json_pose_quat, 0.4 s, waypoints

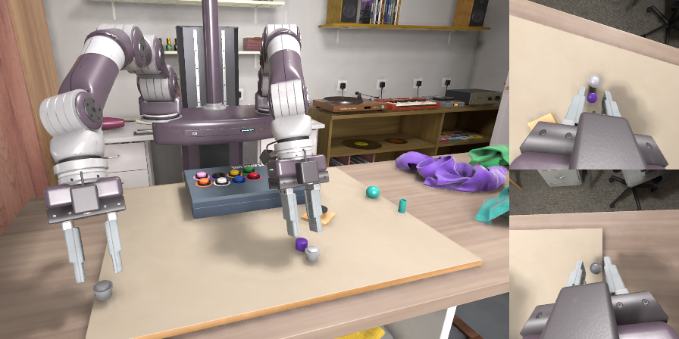R 705 -295 65, 44 9 -89, 18 -98 0, 37. L 675 33 62, 35 3 -94, 9 -100 0, 33. Base. Camera 1133 -192 353, -90 26 -34, 28 96 0
{"right": {"position": [0.705, -0.295, 0.065], "rotation": [0.023, -0.969, -0.087, -0.232], "gripper": 0.037}, "left": {"position": [0.675, 0.033, 0.062], "rotation": [0.008, -0.983, -0.045, -0.180], "gripper": 0.033}, "base": [0.000, 0.000, 0.000]}

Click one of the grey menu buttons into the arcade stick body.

{"right": {"position": [0.705, -0.296, 0.065]}, "left": {"position": [0.673, 0.035, 0.040]}}
